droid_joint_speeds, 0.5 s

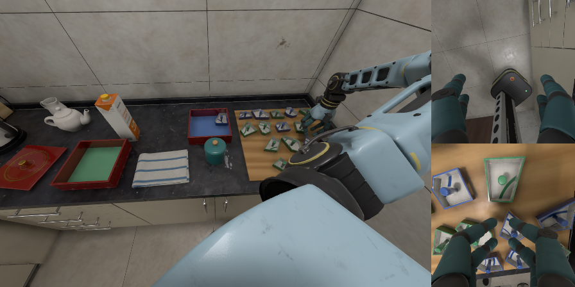R joints 29 123 -77 87 -50 57 -85, 178 -667 825, -2 5 -100, -76 -65 -1, 17, tips 19 -17 131, 19 17 131, -19 16 131, -19 -17 131. L joints 115 109 -96 133 -84 108 -23, 288 406 940, 0 0 -100, 67 -74 0, 112, tips 19 66 131, 19 -66 131, -19 -66 131, -19 66 131. Torso joints 606. Base. Head -40 52. Camera 109 -49 1300, 48 -40 -78, -64 -77 0

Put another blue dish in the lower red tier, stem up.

[0.24, -0.11, -0.41, -0.52, 0.15, 0.13, -0.81, 0.85, 0.000, 0.000, 0.000, 0.000, 0.000, 0.000, 0.000, 0.000, 0.000, 0.000, 0.000, 0.000, 0.00, 0.00, 0.00, 0.00, 0.00, 0.00, 0.00, 0.00, 0.000, 0.000, 0.000, 0.000, 0.000, 0.000, 0.000, 0.000, 0.000, 0.000, 0.000, 0.000, 0.000, 0.000, 0.000, 0.000, 0.00, 0.00]
